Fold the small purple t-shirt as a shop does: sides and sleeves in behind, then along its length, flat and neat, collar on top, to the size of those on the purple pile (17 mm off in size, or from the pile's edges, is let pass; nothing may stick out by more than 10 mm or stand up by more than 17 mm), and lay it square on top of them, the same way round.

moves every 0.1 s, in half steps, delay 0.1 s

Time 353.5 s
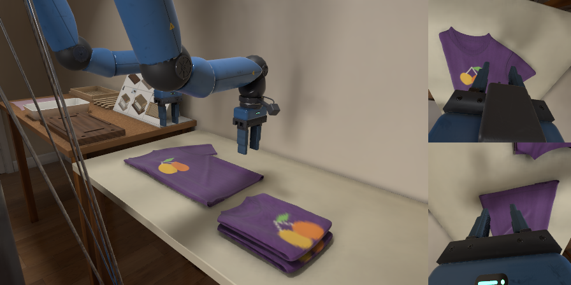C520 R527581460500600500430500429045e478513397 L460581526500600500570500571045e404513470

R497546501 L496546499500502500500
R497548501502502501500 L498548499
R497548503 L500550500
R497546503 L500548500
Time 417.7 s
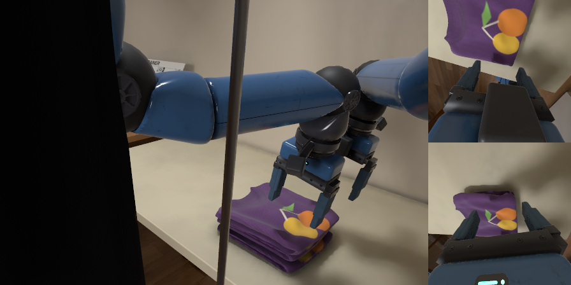C520 R564575399484598511569519430094e561500316 L538575374490598516570518431088e474512327

R479470524489500488500 L478470522487500493500
R479470522491498488500 L478472522487500493500
R482474521491498488500 L480474521487500493500
R485478518493500489500 L483478517489500494500
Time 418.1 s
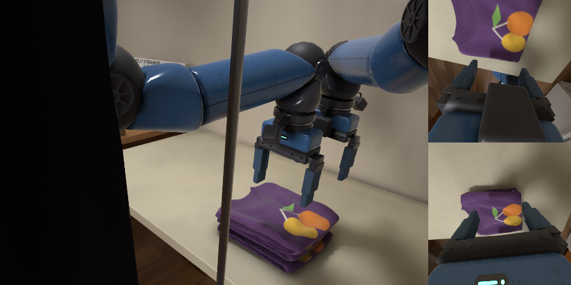C520 R560569404493600505570508429094e557494324 L533569378496600507571508430094e471512328

R487480514494500492500 L487482514493500495500
R493488508 L492488506
L497496501
L500500500500500500500
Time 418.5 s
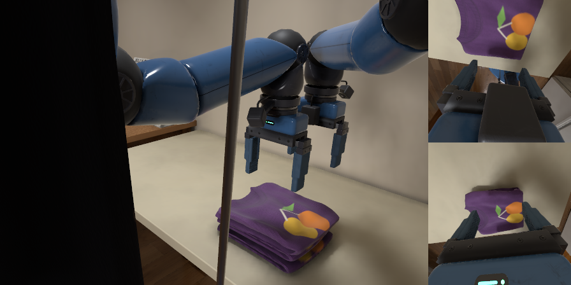C520 R556564408500600500571500429094e555489330 L530564382500600500571500429094e470512329

hold
B500501500
B502508497
B507520493
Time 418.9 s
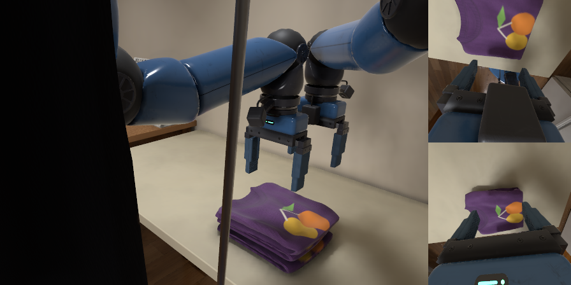C520 R556564408500600500571500429094e555489330 L530565382500600500571500429094e470512329

B511534489
B514544486
B517551483
B518553482
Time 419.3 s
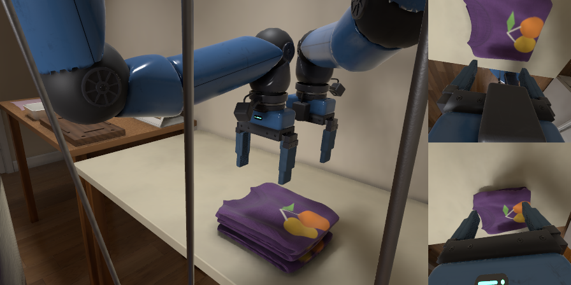C520 R551564416500600501568501427094e547489338 L524564390500600501568501427094e462512340

B517551483
B514544485
B511533488
B506519493
